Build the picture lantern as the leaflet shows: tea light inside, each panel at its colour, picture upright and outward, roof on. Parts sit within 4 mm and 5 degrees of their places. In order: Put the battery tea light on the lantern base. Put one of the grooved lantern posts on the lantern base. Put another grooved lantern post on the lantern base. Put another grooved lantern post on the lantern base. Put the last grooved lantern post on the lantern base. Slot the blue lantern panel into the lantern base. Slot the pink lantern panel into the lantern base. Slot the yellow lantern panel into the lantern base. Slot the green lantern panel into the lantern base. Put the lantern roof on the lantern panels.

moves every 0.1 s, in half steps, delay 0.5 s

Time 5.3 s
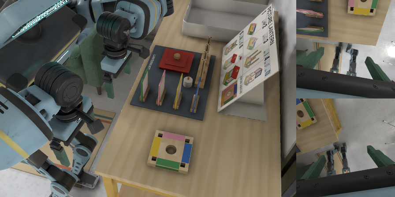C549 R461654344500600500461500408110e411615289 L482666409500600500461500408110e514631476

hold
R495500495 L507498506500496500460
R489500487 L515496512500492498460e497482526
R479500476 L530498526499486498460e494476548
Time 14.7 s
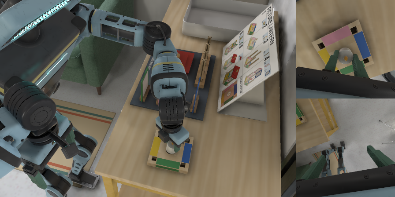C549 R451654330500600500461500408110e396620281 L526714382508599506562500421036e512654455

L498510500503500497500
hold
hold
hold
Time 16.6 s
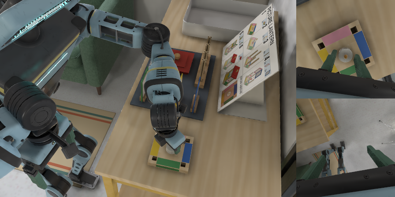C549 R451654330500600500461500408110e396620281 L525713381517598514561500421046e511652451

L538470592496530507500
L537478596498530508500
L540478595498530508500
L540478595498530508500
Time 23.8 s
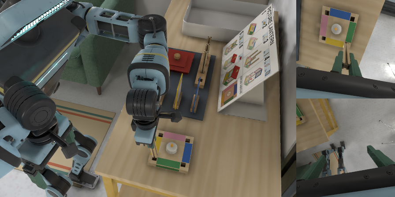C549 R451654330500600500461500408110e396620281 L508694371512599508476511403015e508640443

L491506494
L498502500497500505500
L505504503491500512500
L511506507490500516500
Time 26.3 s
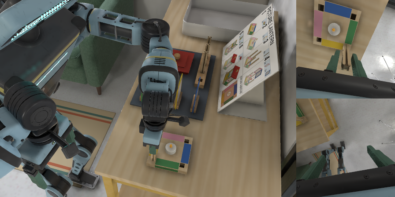C549 R451654330500600500461500408110e396620281 L509700371499600500476500403036e511646449

L533458571
L545468590e516482583
L547478597e513486588
L547486597
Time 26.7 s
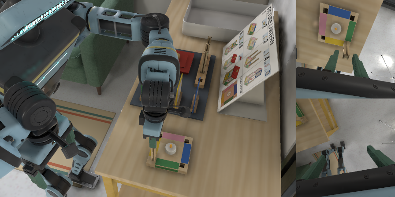C549 R451654330500600500461500408110e396620281 L510689372500600500476500403036e511640449

L547492599501502502500
L549492599
L551496600500502500500
L549496599e488498586
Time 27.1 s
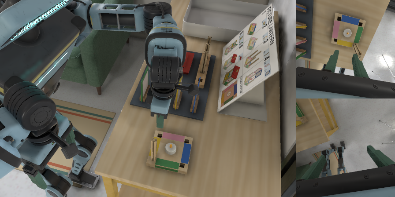C549 R451654330500600500461500408110e396620281 L517679386500600500476500403036e514636462

L549496599
L549496599
L551498600
L549500599500502500500
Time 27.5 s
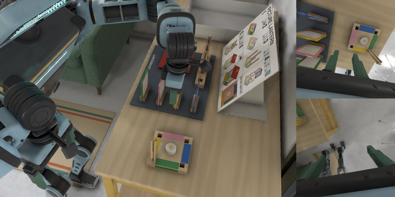C549 R451654330500600500461500408110e396620281 L527677407499600500475500403036e515636482

L549502599
L549504599e475502556
L549506599e478498546
L549510597500502498500
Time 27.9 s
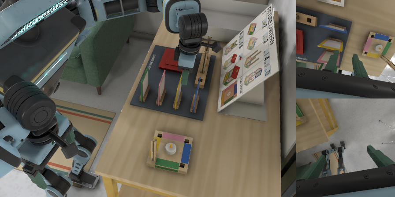C549 R451654330500600500461500408110e396620281 L538676428500600500474500403036e512637499

L549516597
L545528592
L541536581
L529550555
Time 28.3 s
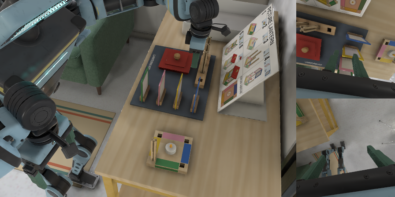C549 R451654330500600500461500408110e396620281 L549676450499600499473499404036e507639512

L515562529
L505568512
L501564502e499514504
L500548500
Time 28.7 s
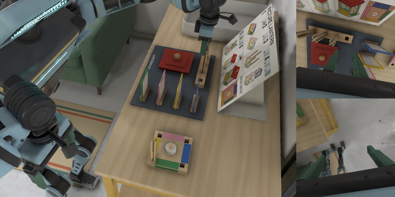C549 R451654330500600500461500408110e396620281 L560680470500600499472499404036e503641520

L500528500
L500512500
hold
hold
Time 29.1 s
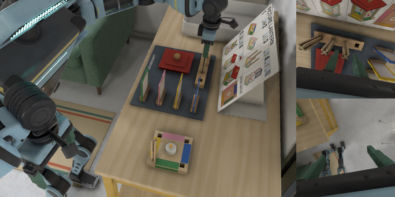C549 R451654330500600500461500408110e396620281 L564693478500600500472500404036e501645523

hold
L500500500500500500464
hold
hold
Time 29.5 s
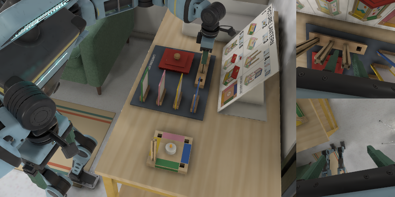C549 R451654330500600500461500408110e396620281 L564700478500600500472500404036e501647523

hold
hold
hold
hold
hold
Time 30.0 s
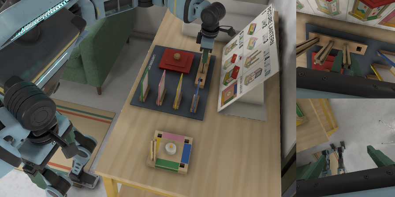C549 R451654330500600500461500408110e396620281 L564700478500600500472500404016e501647523

L500490500
L500478500
L499458498
L499440496
L497418489
L493406480
L487406462500500500500
L484412442498500500500e516462471
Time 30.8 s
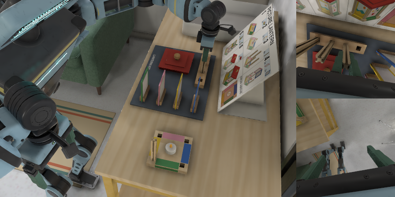C549 R451654330500600500461500408110e396620281 L564698478500600500472500404015e501646523

L479428422498500500500e519462459
L476446409498500500500
L473466398497500497500
L471480396497498497500
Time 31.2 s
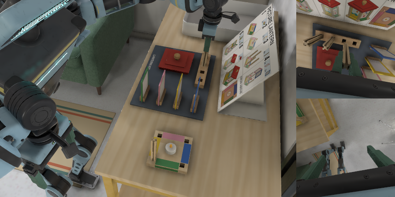C549 R451654330500600500461500408110e396620281 L563681476500600500472500404015e502641521

L472494394496498499500
L472502394496500499500e519492443
L470510391496500499500e517492440
L470512391495498497500
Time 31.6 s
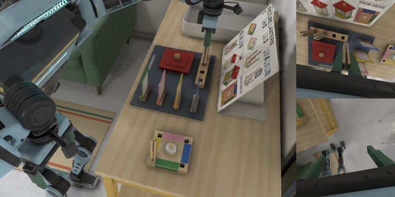C549 R451654330500600500461500408110e396620281 L559666460501600498472499404015e506634513

L472516394
L472518394496498499500
L472518394496500499500
L471520396497500497500e506498427
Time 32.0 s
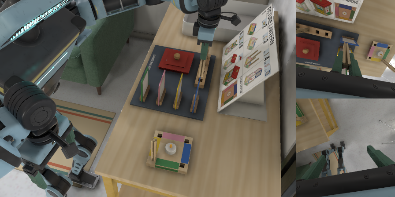C549 R451654330500600500461500408110e396620281 L552663438503600496473497404015e511633501

L471524396495498497500
L471526396495498497500
L473534396
L474540400497500497500
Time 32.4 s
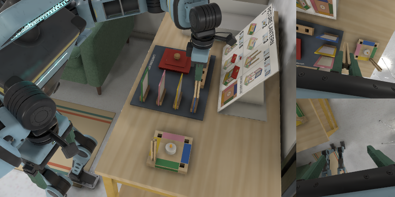C549 R451654330500600500461500408110e396620281 L546667415504600493474495403015e514633486

L476550409e487518429
L479558420497498497500e487522439
L486560443e489526454
L492558467
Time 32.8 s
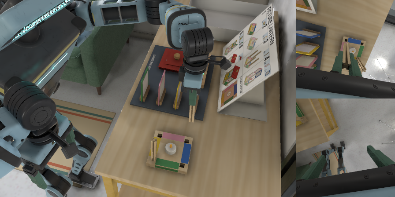C549 R451654330500600500461500408110e396620281 L539672392506599491475492403015e514634469

L498540485
L499532496
L500514500
hold
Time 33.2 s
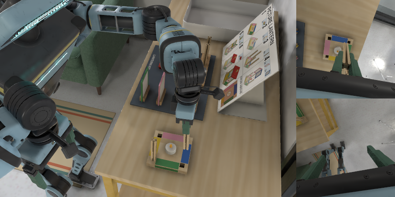C549 R451654330500600500461500408110e396620281 L533682372507599489475491403015e512638453

hold
hold
hold
L500516500498500500500
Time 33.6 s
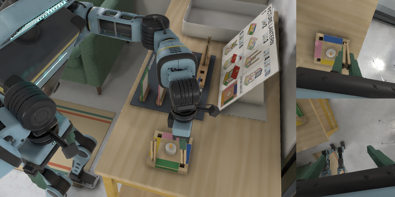C549 R451654330500600500461500408110e396620281 L532692367507599488476490403015e511643449

L498530501
L498530501498500500500
L500516500
L499506504
L497502505
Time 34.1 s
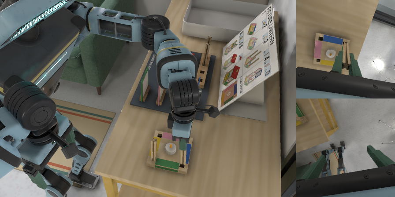C549 R451654330500600500461500408110e396620281 L532692367508599488476490403015e511643449

L494502507
L496502507502500500500
L500504502507500504500
L503506495513500507500
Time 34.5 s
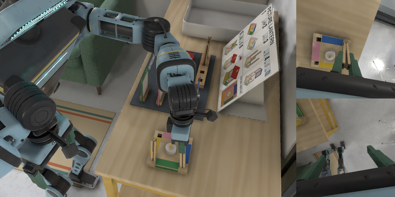C549 R451654330500600500461500408110e396620281 L532697368508599487476489404015e511646450

L507508489514500510500
L507508487512500509500
L505510489509500506500
L502510492507500504500
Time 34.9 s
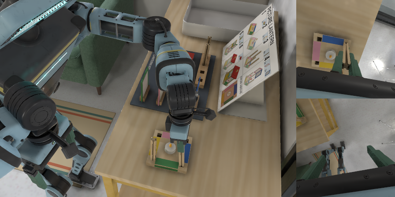C549 R451654330500600500461500408110e396620281 L531698369508599487476489404015e512647452

L501508496
hold
hold
L502500500498500500515
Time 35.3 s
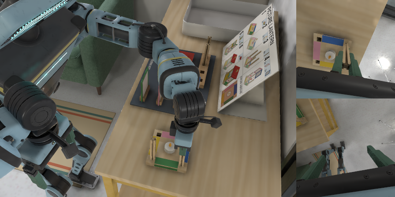C549 R451654330500600500461500408110e396620281 L533700367501600497476498403015e508647443

hold
L500500500500500500500
hold
hold
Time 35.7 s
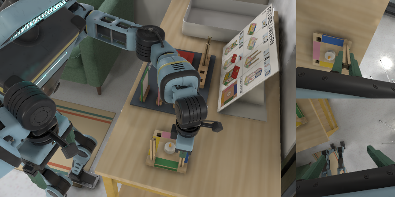C549 R451654330500600500461500408110e396620281 L533701366500600500476500403015e507647439

hold
hold
hold
hold
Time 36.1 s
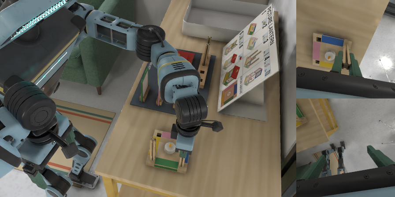C549 R451654330500600500461500408110e396620281 L533701366500600499476499403024e507647439

hold
hold
hold
L500490500500500500506
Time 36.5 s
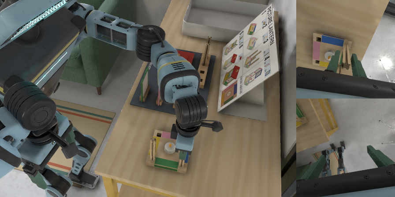C549 R451654330500600500461500408110e396620281 L533701366500600499476499403030e507647439

L500478500
L500460498
L500444500e499464498
L502436507
L505436520
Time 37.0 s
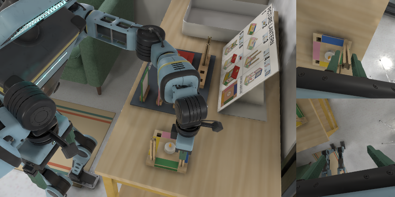C549 R451654330500600500461500408110e396620281 L533701366500600499476499403030e507647439

L511446546
L518456573
L526470593
L527478602500502500500e525488595
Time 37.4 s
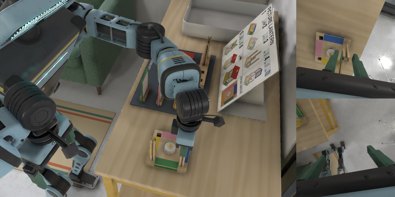C549 R451654330500600500461500408110e396620281 L533693366500600499476499403036e507642439

L527486604
L527490604
L526498606
L528492606
